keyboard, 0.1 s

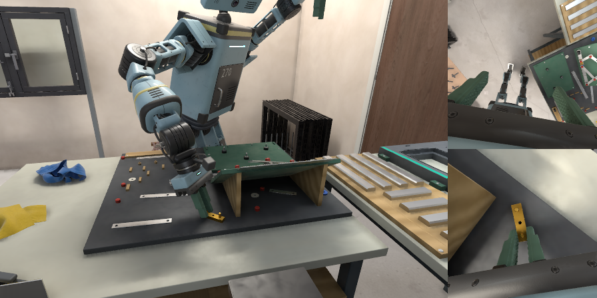R -50 413 578, 33 93 -17, -46 0 -89, 16. L 381 -111 1162, 0 100 0, -47 0 -88, 110. Base. Camera 445, 0 38 93, 100 0 0

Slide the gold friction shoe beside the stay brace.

R> a11 w3 x15
